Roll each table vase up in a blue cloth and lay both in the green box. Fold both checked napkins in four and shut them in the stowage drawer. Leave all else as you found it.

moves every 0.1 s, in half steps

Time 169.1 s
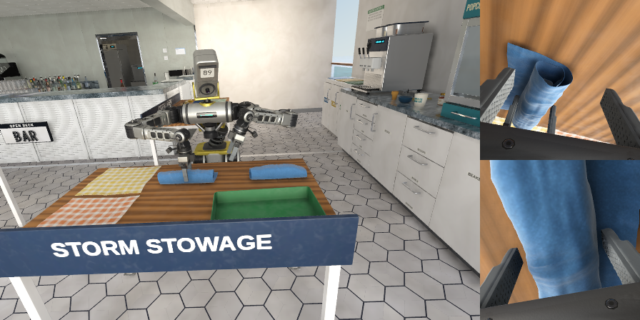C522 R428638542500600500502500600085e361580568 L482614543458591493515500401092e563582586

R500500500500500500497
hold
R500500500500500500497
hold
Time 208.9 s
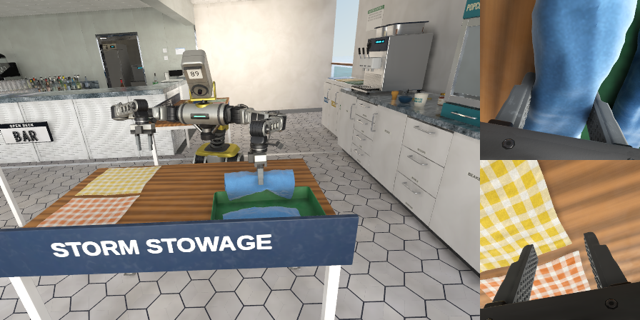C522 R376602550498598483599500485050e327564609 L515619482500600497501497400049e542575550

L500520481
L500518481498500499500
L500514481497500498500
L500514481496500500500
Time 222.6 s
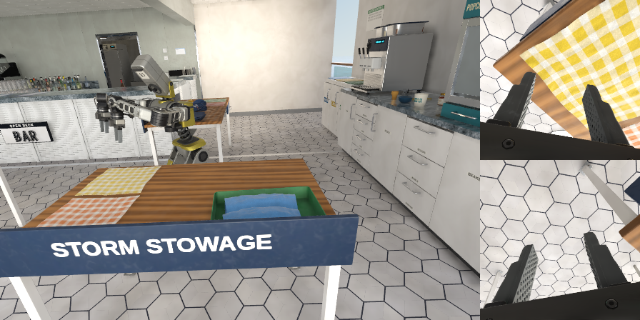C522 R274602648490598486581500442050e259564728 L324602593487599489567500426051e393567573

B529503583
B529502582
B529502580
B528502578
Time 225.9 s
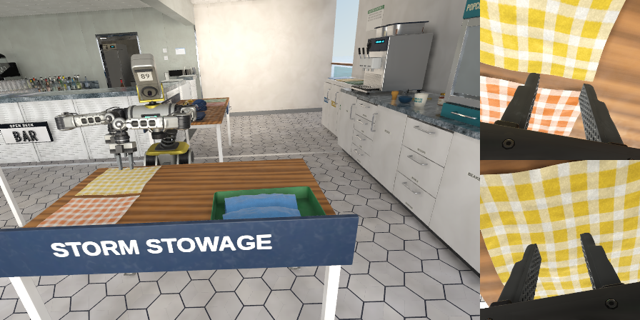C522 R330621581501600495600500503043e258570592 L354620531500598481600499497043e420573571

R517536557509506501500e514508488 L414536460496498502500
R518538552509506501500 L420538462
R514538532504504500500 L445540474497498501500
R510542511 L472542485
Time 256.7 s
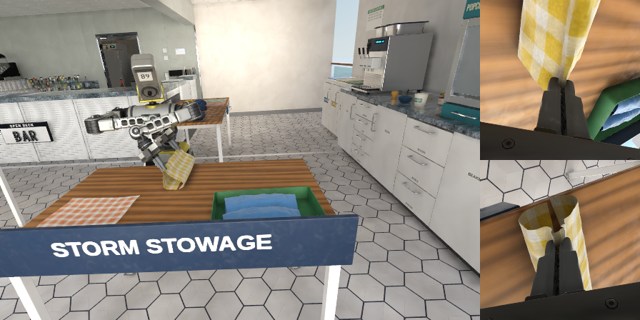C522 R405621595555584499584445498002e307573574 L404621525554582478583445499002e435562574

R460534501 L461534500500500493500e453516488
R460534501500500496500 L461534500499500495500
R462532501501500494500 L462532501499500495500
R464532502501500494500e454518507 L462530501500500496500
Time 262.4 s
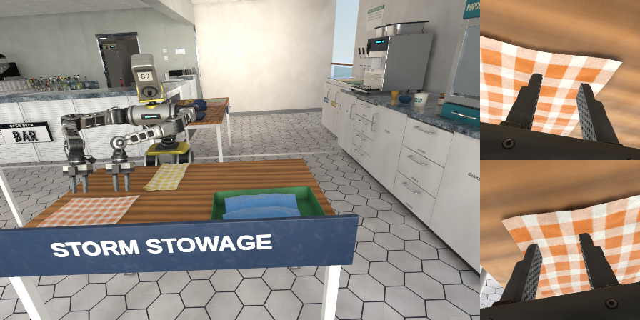C522 R310636506499595469600500498041e272570583 L359636505499595469600500498038e413577571

R501548487 L499548486
R501532494 L500530493
R501514498 L500514500
R502508501 L502510501
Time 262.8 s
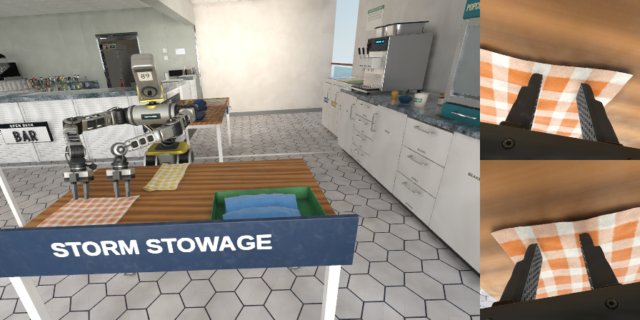C522 R310642504499595469600500498041e274574581 L359642504499595469600500498038e410582571

R502510501 L501510498
R500512500 L501510498
R500510500 L500508500
R500504500500500500497
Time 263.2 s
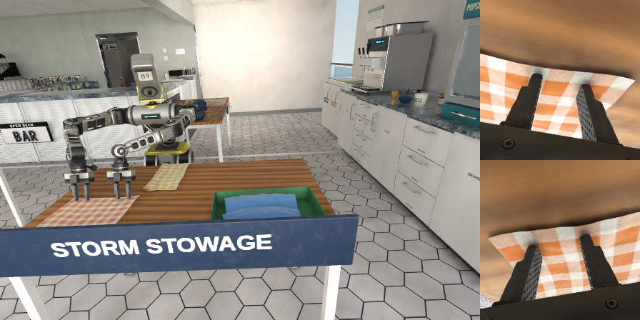C522 R310644504500595469600500498041e274575581 L359644504499595469600500498038e410583571

R499504502502500501496 L500504500
hold
R500504500500500500503
hold
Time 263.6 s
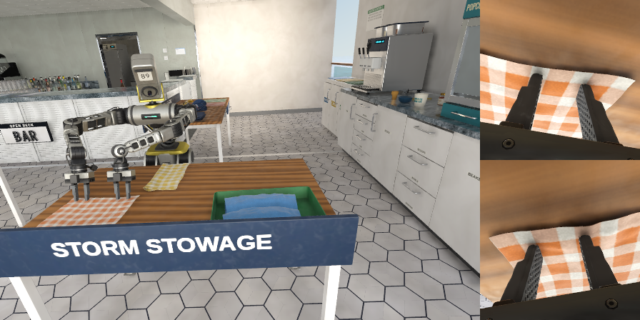C522 R310644504499595469600500498040e274575581 L359644504499595469600500498038e410583571

hold
R497504512503500499500 L498504511503500499500
R496504523504500500500 L498504522504500500500e514494497
R494504529506500501500e484492507 L496504530504500500500e516494496
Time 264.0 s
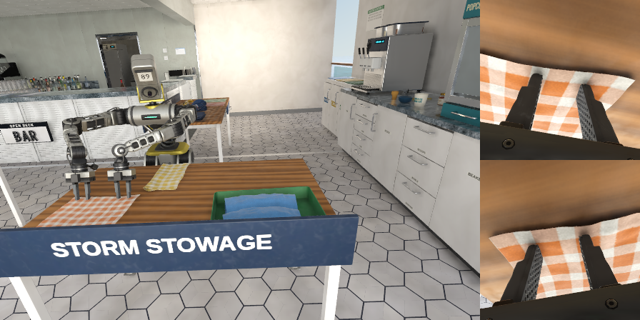C522 R310644507499595470600500498040e272575582 L359644506499595470600500498038e411582571

R494504534507500500500 L496504535507500500500e513494498
R495506536507500500500 L495506536507500500500
R494506541507500500500 L495504539507500500500
R495506544509500501500 L495504544509500501500
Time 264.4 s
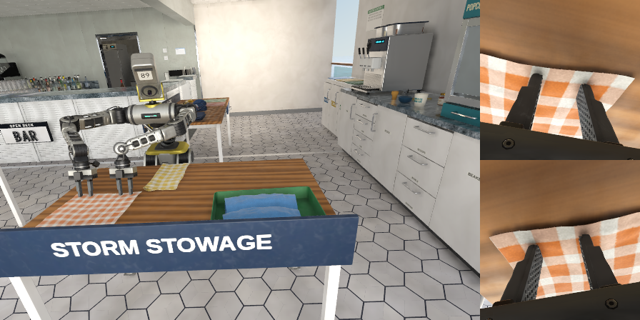C522 R309644515500597475600500498040e268573585 L358644515500597475600500498038e415581571

R496506546509500501500 L496506546509500501500
R496506549509500501500 L498506550510500499500
R497506552512500500500 L499506553510500499500
R497506556512500500500 L499506556512500500500e519496500
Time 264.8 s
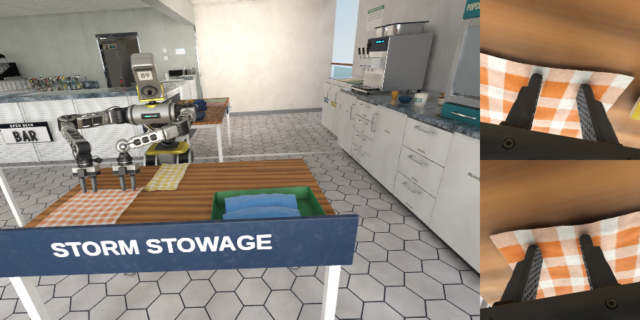C522 R309644526500598481600500499040e263572588 L357644525500598481600500498038e419581571

R500506558512500500500 L500506558512500500500
R499506560512500500500e481492516 L499506560512500500500
R498506562512500500500 L498506562512500500500
R499506564512500500500 L500506563512500500500
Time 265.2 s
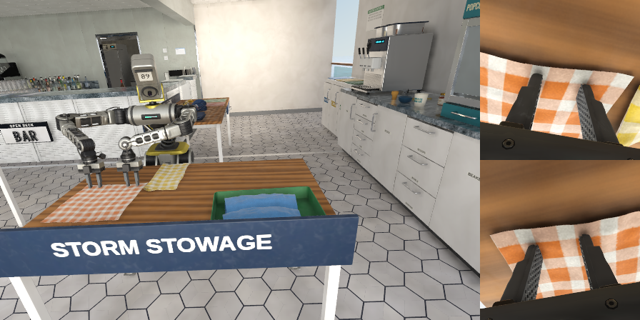C522 R309644539500599488600500499040e258570592 L357644538500599488600500498038e423581571

R499506564512500500500 L501506564512500500500
R499506564512500500500 L500506566512500500500e513496501
R499506564512500500500 L500506566512500500500e509498501
R499506564512500500500 L501506564510500499500
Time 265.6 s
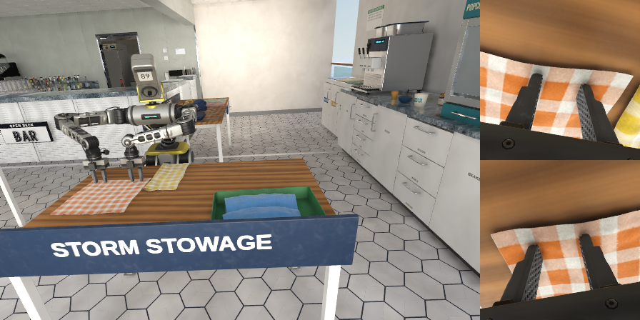C522 R309644553500600496600500499040e254570596 L358644552500600496600500498038e427580571

R501504564512500500500 L501506564510500499500
R501504564511500502500 L499504564512500500500
R499504560509500501500 L500504563512500500500
R499504560510500499500e484496519 L501504561510500499500
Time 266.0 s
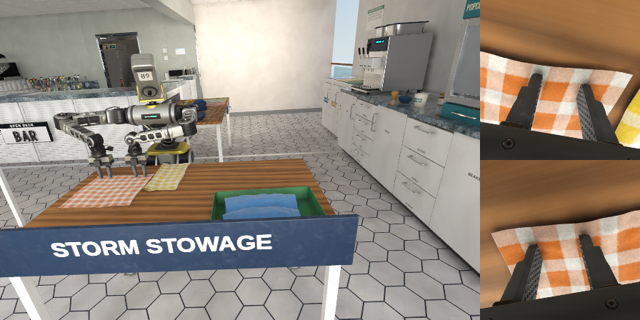C522 R309644566500600502600500499040e250570600 L358644565500600503600500498038e429582572

R499502560512500500500 L502502559510500499500
R500502558511500502500 L501502557510500499500e504500500
R499502553509500501500 L500502554509500501500
R500502551509500501500 L500502551509500501500
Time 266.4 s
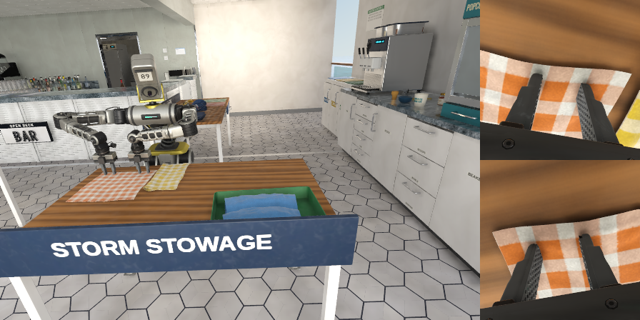C522 R309644578500600509600500499040e247570603 L358644577500600509600500498038e430582572

R499502548509500501500 L501502549509500501500
R498502546507500500500 L500504547507500500500
R500502542507500500500 L500504542507500500500
R501502538507500500500 L500504539507500500500
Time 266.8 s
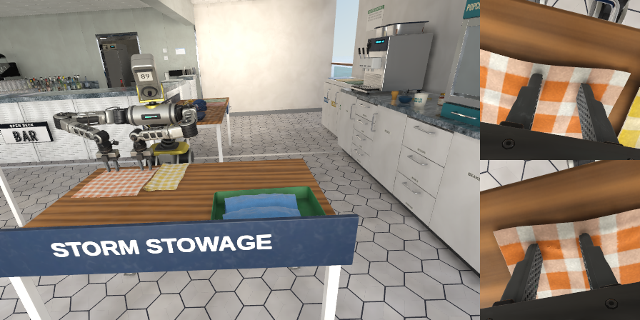C522 R309644587500599514600500499040e245571606 L358644586500599513600500499038e430584572

R500502535507500500500 L500504535507500500500
R499504532506500501500 L499504532507500500500
R499504525504500500500 L500504528
R500504516 L500504519
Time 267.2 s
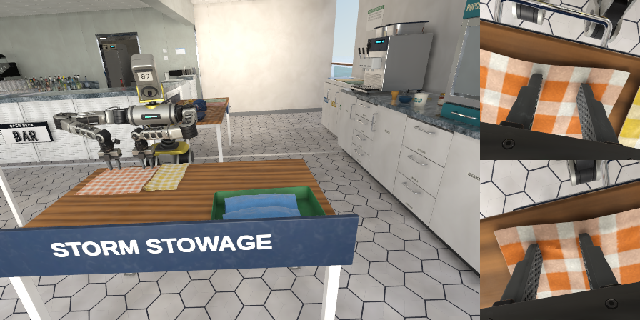C522 R310644593500599517600500499040e244572608 L358644592500599517600500499038e429585572

hold
hold
hold
R499470502e500482504 L500470500
R499440502 L500440496
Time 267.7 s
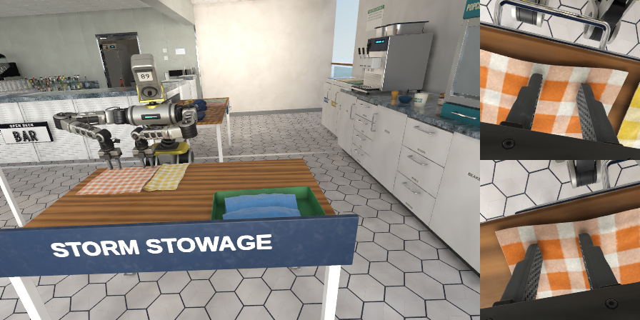C522 R309642594500599517600500499040e244570609 L358642593500599517600500499038e429583572

R503448499 L499446462496500500500
R505474499497500501500 L499470427491500499500
R509486496 L500480411490500501500
R508486498497500501500 L498480410488500500500e501478498
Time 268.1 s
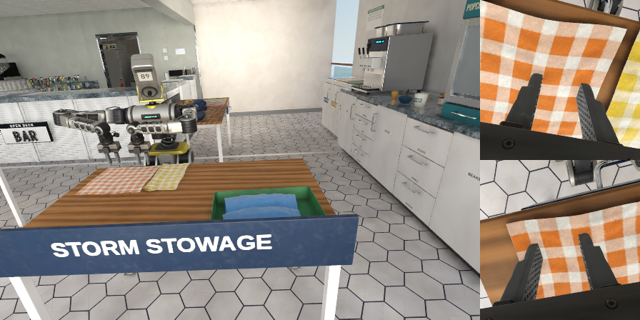C522 R311634593500599516600500499040e244567609 L358633580500599512600500499038e430578572

R508486498496500500500 L499482413488500500500e496476500
R508488498 L499482413488500500500
R508488498497500501500 L500482411488500500500
R511488497496502500500 L494482413488500500500
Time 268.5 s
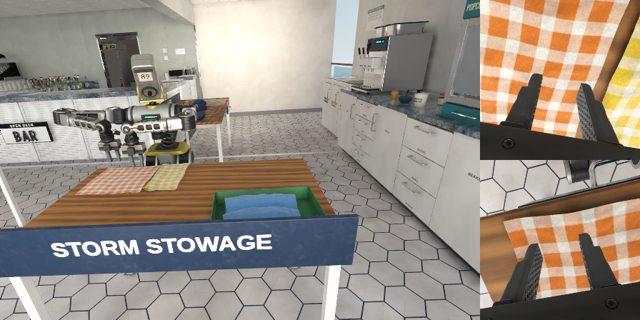C522 R312631593500599514600500499040e245565608 L358629563500600505600500499038e428574572

R522494499496500500500 L479492422486500501500
R535498500494500499500 L459502431486500501500
R542500500493500500500 L452506436486500501500
R542502500493500500500e535484461 L451506438484500500500
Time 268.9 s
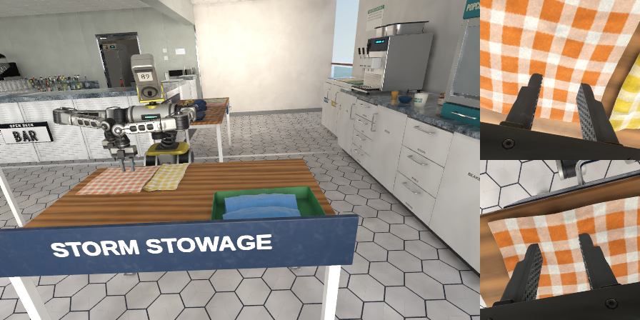C522 R319630593500600508600500498040e250563602 L350628544500600494600500499038e419573571

R543502502491500499500 L452506436484500500500
R541502501491500499500 L450506435486500501500
R542502500491500499500 L449508437486500501500
R539500500493500500500 L453506442486500501500
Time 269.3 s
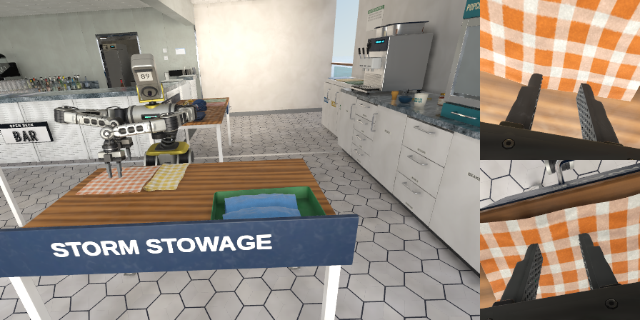C522 R329630593500600502600500498040e258561594 L339629530500599483600500499038e404574572

R525500501 L472504465
hold
R500500500 L498500499
hold
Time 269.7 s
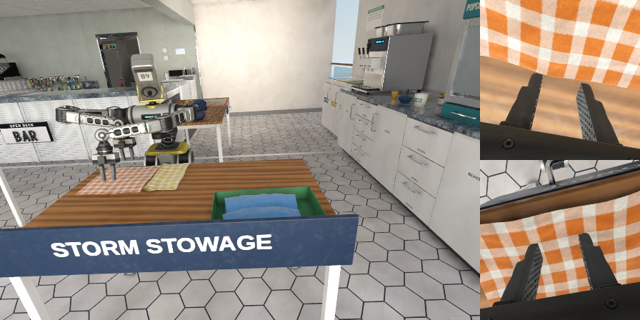C522 R332630593499600500600501498040e262560591 L336630525500598480600500499038e398575573

R500504500 L498504499497500501503
R504522500 L491524495
R509544501500500500503 L486546492500500500500e473518507
R509554501 L482554491
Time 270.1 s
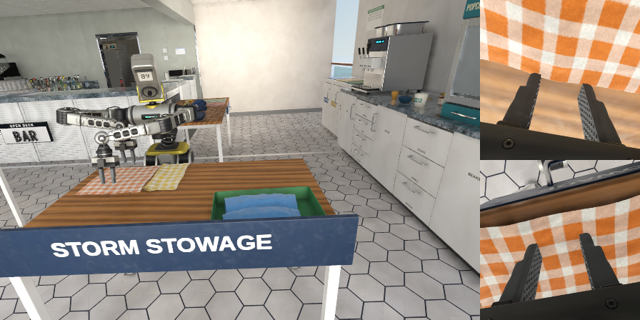C522 R333635593499600500600501498043e263563589 L334635524500598479600500499041e395577574

R508550502 L485550491
R506536501 L490536494
R503522499 L497522498
R500514500 L499514502
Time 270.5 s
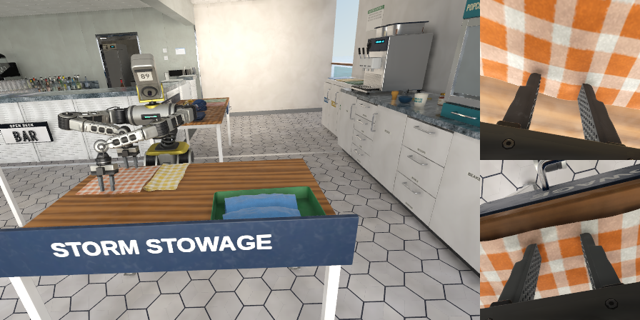C522 R334643593499600500600501498043e266568586 L332643523500598479600500499041e391582576

R500512500e501502498 L500512500
Re501496498
R498504499500500500497
hold
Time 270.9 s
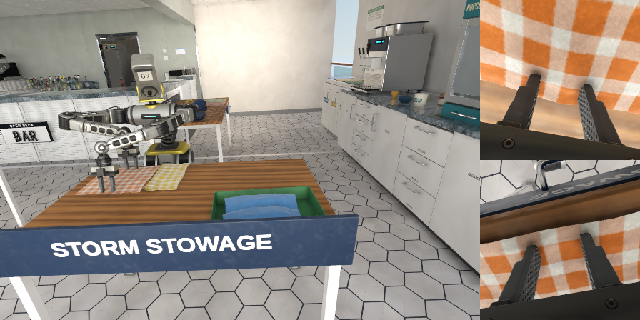C522 R334644593500600500600500498043e266567586 L332644523500598479600500499041e391582576

hold
hold
hold
R500504500500500500494 L500506500500500500493
hold
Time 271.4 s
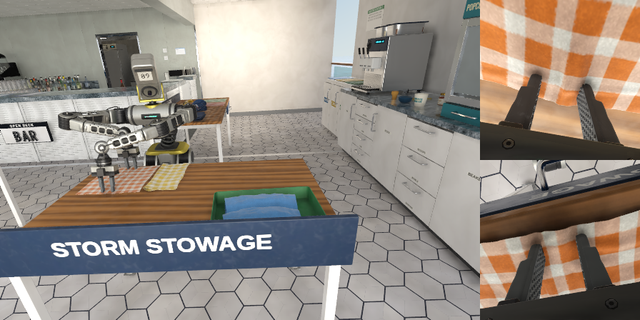C522 R334644593500600500600500498034e266567586 L332644523500598479600500499034e391582576

hold
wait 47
R500504500500500500494 L500506500503500499494
hold
L500506500500500500500
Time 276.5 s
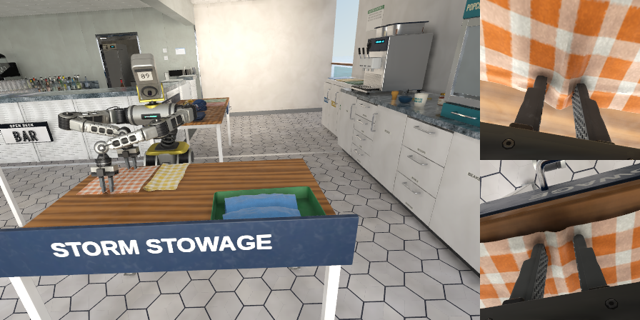C522 R334644593500600500600500498028e266567586 L332644523500598480600500499028e390582576

hold
hold
hold
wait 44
R499504502500500500494 L500506500500500500494
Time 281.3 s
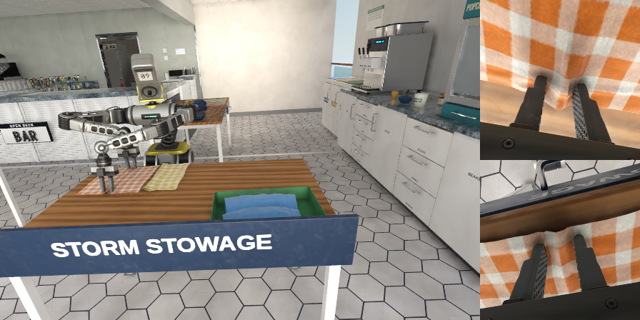C522 R334644593500600500600500498028e266567586 L332644523500598479600500499024e390582576

hold
hold
R498504499
hold
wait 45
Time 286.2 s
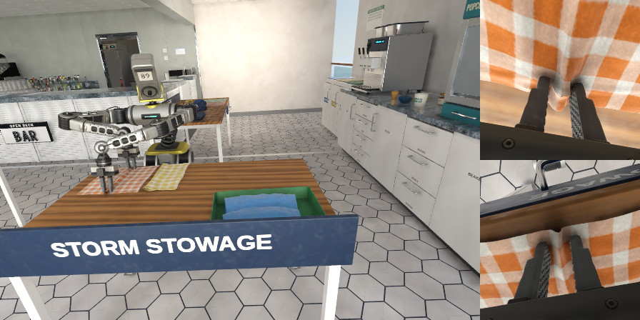C522 R334644593500600500600500498022e266567586 L332644523499598479600500499022e390582576

R498504499502500501494 L501506498500500500494
hold
R500504500500500500500
hold
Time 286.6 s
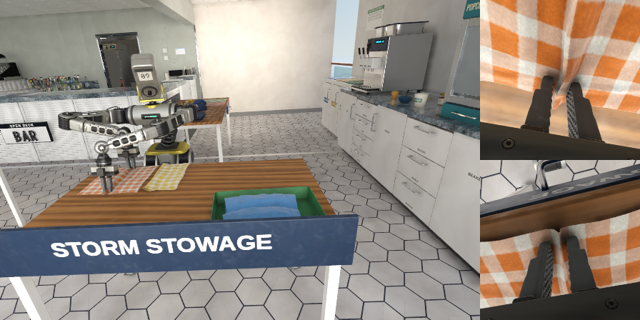C522 R334644593500600500600500498016e266568586 L332644523499598479600500498016e390582576

hold
hold
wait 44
R500504500500500500494 L502506501501500498494
hold
